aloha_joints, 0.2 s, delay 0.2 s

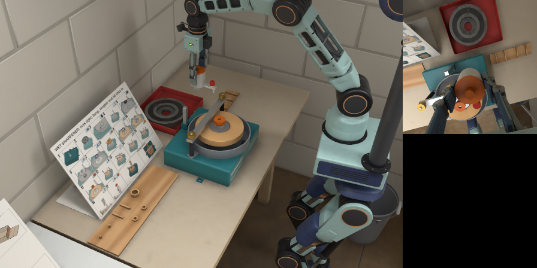R joints -11 35 -28 80 16 70 -10, 582 -77 1064, 0 -1 -100, -15 -99 1, 55. Torso joints 381. Base. Camera 90 1328 2032, 25 -72 -64, -95 -33 1
[-0.185, 0.604, -0.489, 1.391, 0.279, 1.217, -0.181, 0.40, 0.381, 0.000, 0.000, 0.000]

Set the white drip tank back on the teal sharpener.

[-0.186, 0.660, -0.464, 1.378, 0.300, 1.166, -0.180, 0.33, 0.381, 0.000, 0.000, 0.000]
